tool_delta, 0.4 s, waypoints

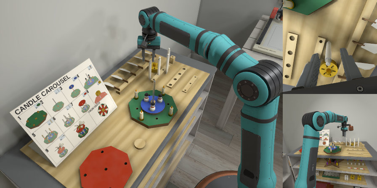R 39 656 939, 0 100 -1, -100 0 6, 38. Base. Camera 834, 0 70 72, 100 0 0

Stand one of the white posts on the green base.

R471490504500499500500 B500500500
